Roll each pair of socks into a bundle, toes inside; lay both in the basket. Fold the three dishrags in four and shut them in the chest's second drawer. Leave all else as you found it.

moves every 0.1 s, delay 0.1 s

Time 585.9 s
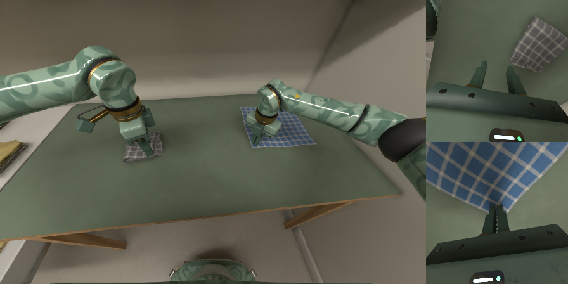C550 R544610343500600501576501435004e598550295 L453582317500600500458500591040e387533286 E500550

R484502480
R484502479
R485502480
R485502480
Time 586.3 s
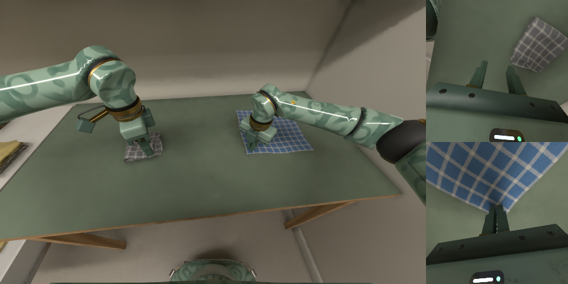C550 R538610336500600501576501435004e598551295 L453582317500600500458500591040e387533286 E500550

R485502480
R485502480
R485502480
R485502480
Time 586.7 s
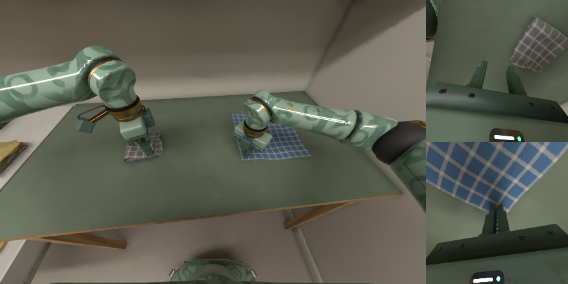C550 R532610329500600501576501435004e597552296 L453582317500600500458500591040e387533286 E500550

R485502480
R485502480
R485502480
R485502480
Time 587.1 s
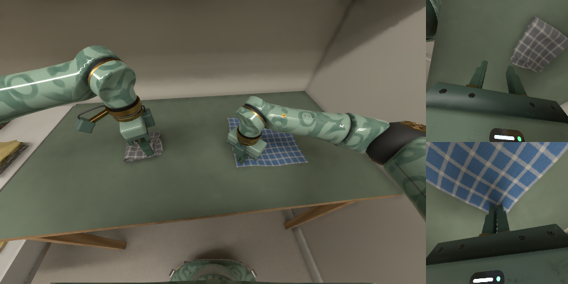C550 R526610322500600501576501435004e594553296 L453582317500600500458500591040e387533286 E500550

R485502480
R484502480499499500500
R484502480
R486502481499500500500
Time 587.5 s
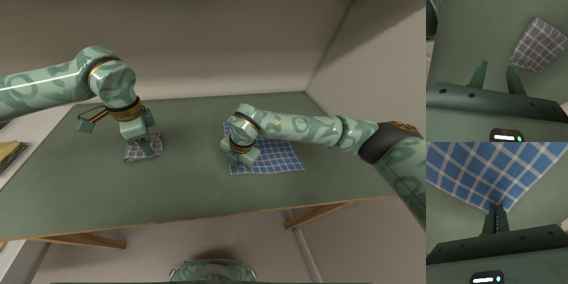C550 R520610315500600501577501436004e591554298 L453582317500600500458500591040e387533286 E500550

R488502483
R490502485
R492502488
R494502491
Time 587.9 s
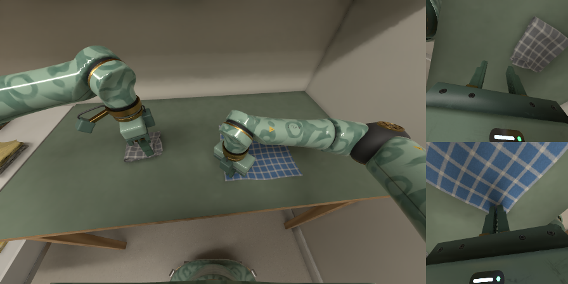C550 R515610309500600501576501436004e587556299 L453582317500600500458500591040e387533286 E500550

hold
hold
hold
R500497498
R500492498
